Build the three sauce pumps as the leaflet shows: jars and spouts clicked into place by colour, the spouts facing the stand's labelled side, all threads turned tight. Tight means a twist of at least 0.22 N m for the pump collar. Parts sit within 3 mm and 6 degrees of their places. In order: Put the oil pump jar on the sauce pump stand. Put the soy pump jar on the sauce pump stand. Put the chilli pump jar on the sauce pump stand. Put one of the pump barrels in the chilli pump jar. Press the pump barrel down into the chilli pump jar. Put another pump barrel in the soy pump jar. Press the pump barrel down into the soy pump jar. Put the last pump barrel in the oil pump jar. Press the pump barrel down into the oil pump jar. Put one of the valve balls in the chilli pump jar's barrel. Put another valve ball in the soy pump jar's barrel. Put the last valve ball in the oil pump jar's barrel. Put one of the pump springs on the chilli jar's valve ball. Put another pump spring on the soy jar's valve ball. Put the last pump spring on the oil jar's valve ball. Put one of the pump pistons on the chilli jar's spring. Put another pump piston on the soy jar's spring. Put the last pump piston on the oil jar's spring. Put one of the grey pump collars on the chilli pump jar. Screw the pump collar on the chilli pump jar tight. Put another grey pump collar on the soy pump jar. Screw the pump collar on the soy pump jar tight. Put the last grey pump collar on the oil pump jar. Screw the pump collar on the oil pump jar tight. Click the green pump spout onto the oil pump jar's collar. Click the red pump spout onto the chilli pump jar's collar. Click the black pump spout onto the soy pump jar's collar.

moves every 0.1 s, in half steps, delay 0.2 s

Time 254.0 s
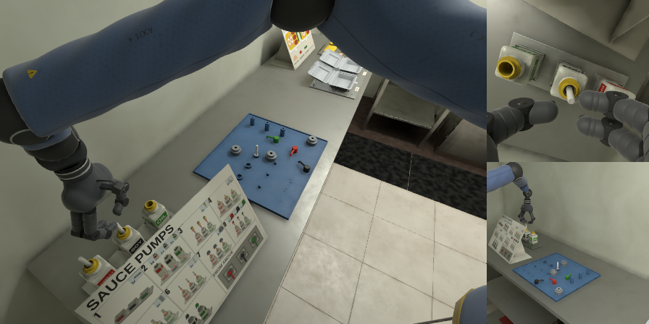C548 R420631324502600494479495402020t500478659i515520660m485520660e526513352

R586512590
R587518588502500501500
R585518587
R585520587e570502571
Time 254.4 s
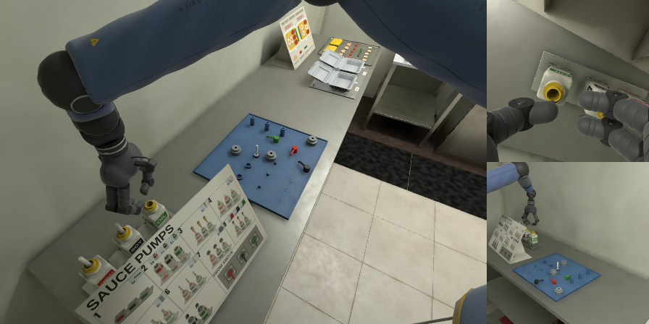C548 R437632342501600495479495402020t500478659i515520660m485520660e541511372

R587522589501500498500
R587522589503500500500
R586524590
R586524590e573512559
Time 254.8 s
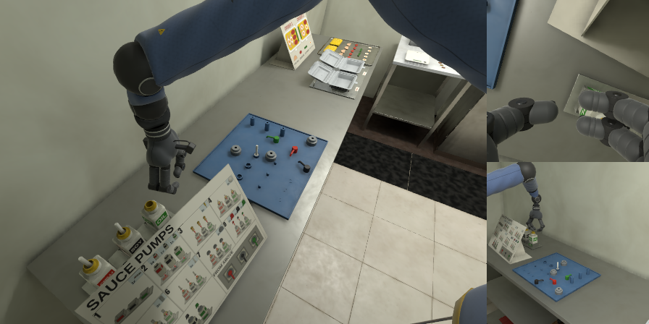C548 R452637358500600495479496402020t500478659i515520660m485520660e553510384

R585524587503500500500e580530564
R585520587e583538563
R587524588e583534556
R586522590e580520547
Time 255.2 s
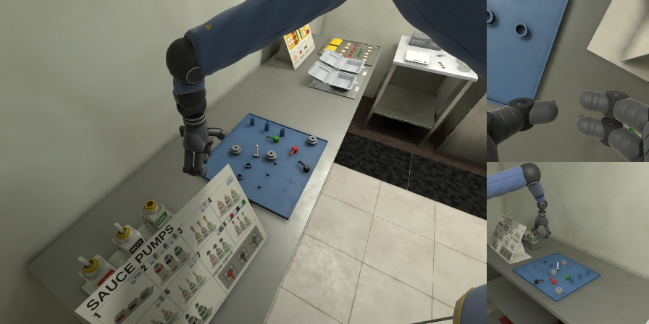C548 R472643380500600497479497402020t500478659i515520660m485520660e575516401

R584522589503500500500e586534548
R584522589e590548549
R585526587503500500500e588544542
R582524585e580528532
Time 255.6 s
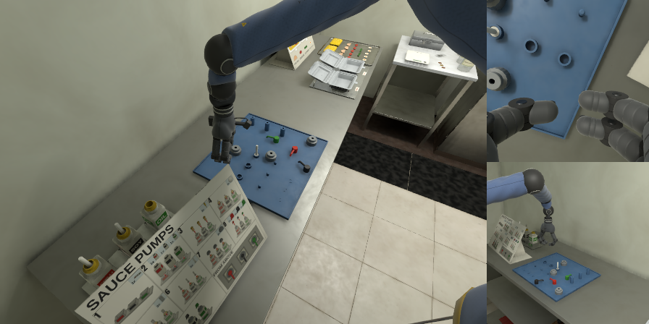C548 R490648399499600498479498402020t500478659i515520660m485520660e594522412

R578524580e569520524
R566522566e556516518
R551522553
R535518534
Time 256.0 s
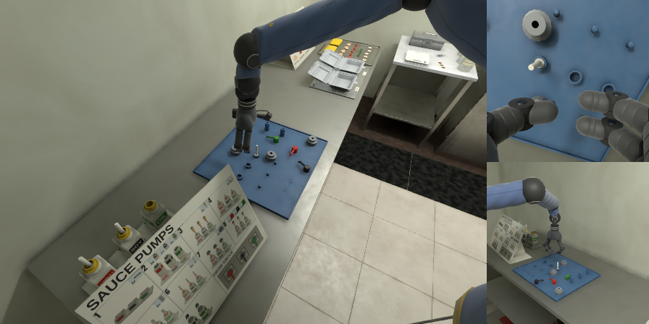C548 R507654417499600498479498402020t500478659i515520660m485520660e610526417

R521514519e516528509
R510506507502500501500
hold
hold
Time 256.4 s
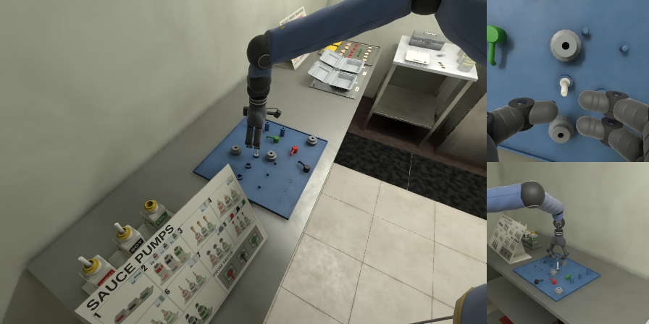C548 R513658424499600499479498402020t500478659i515520660m485520660e615530419

hold
hold
hold
R500496497
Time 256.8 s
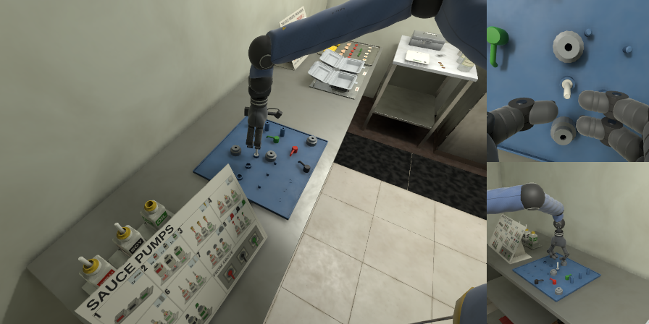C548 R514658424499600499479499402020t500478659i515520660m485520660e615530419

R498496496
hold
hold
hold
R501510498
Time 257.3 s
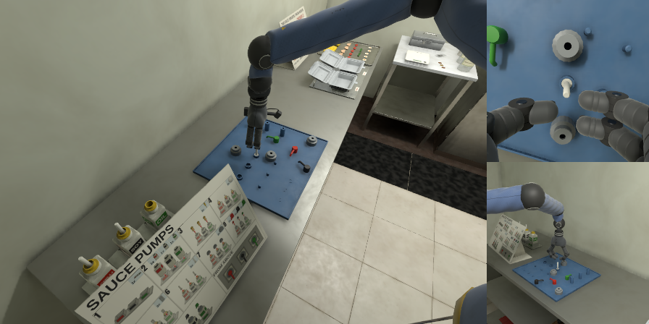C548 R513658424499600499479499402020t500478659i515520660m485520660e615530419

R500524500
R498538499
R500540497
R502532497
R502520497e498524503
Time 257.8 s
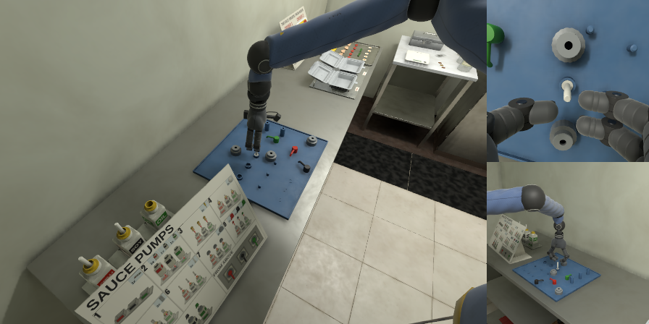C548 R513664424499600499479499402020t500478659i515520660m485520660e613534419

Re496520502
hold
R500496497
hold
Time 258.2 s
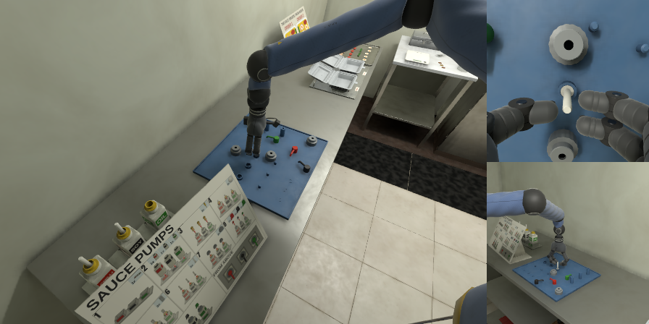C548 R513669424499600499479499402020t500478659i515520660m485520660e613536420

Rt500505499i500496500m500496500
Ri500495500m500495500
Rt500505500m500495500
Rt500503500i500495500m500495500
Rt500503500i500495500m500495500
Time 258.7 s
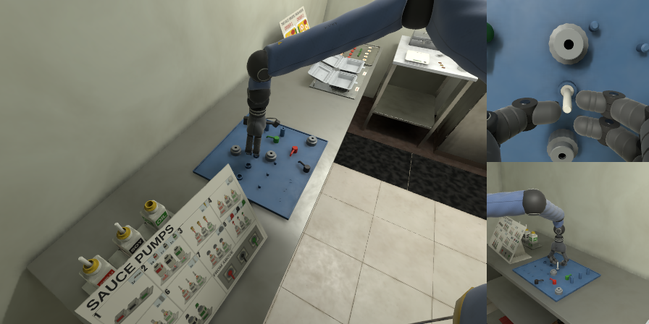C548 R513669424499600499479499402011t500483658i515516660m485516660e613536420

Rt500503500i500495500m500495500
Rt500504500i500495500m500495500
Rt500499500i500500501m500495500
Rt500499500i500500499m500501500
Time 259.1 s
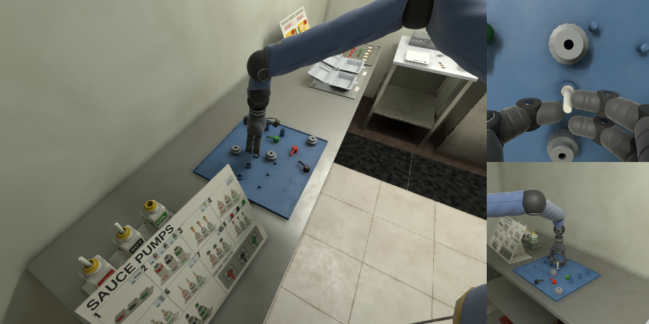C548 R513669424499600499479499402002t500486659i515511660m485510660e613536420

Rt500499499i500500499
Rt500502499i500498499m500501499
Rm500499500
hold
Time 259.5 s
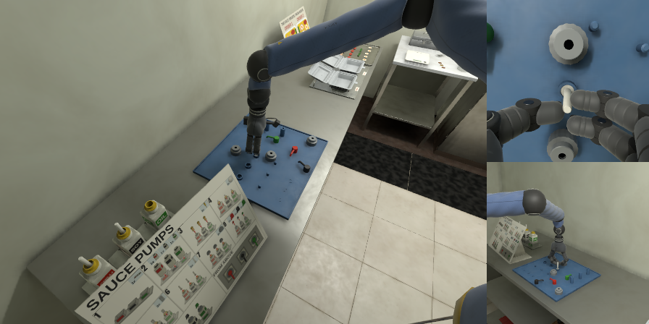C548 R513669424499600499479499402003t500485658i515511660m485510660e613536420

R502494497t500501500
R502480497
R498464496
R486454485
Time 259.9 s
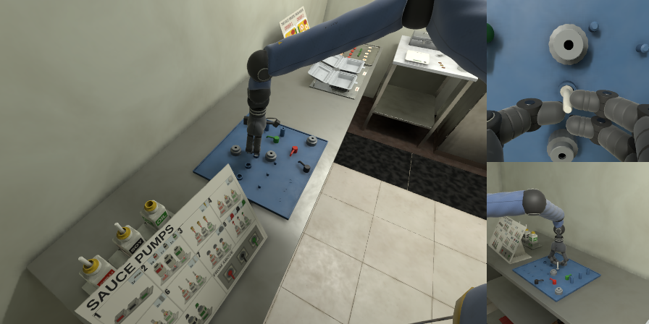C548 R513668424499600499479499402002t500486659i515511660m485509660e613536420

R472454470501500498500
R449458447501500496500
R427460426499500494500e412482475
R412460413499500494500e398480467
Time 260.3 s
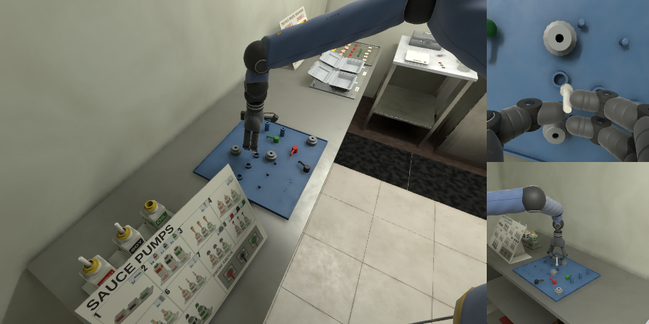C548 R507659419499600499479499402002t500486659i515511660m485509660e608532418

R410460409499500494500e393482461
R408462408499500494500e388488455
R408462408497500493500e385488448
R408464408499500492500
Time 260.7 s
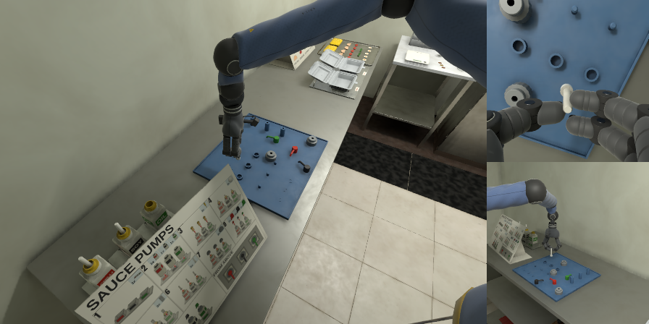C548 R489651401504600498479499402002t500486659i515511660m485509660e587527410

R408464408499500492500
R407464407497500493500
R408464408497500493500e391492423
R408462408499500494500e389492414
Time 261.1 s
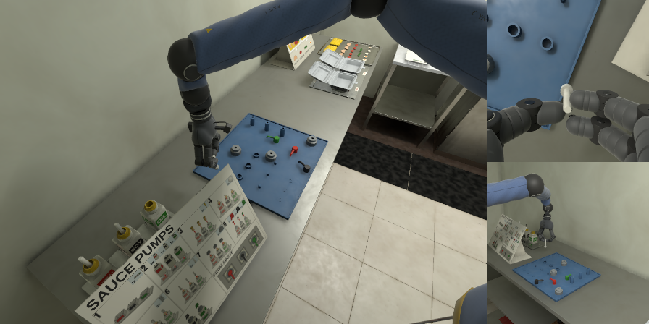C548 R469644382509599497479499402002t500486659i515511660m485509660e564525397

R407462407500500493500e389496404
R408464405499500494500e392500399
R409468406499500494500e397498390
R415470413501500496500e403486380
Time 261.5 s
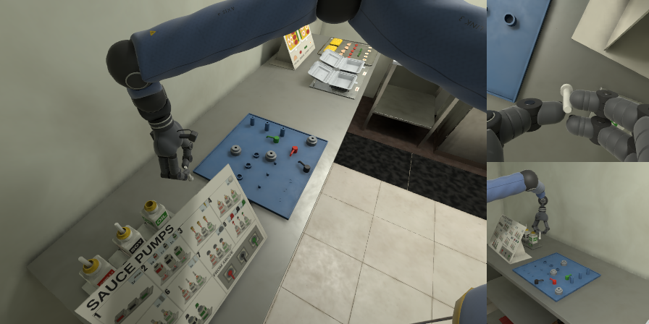C548 R450637363514599495479499402002t500486659i515511660m485509660e542523378

R420474419501500496500e412472369
R434480431e426470376
R446488445e443488401
R467500467500500500500e464510440
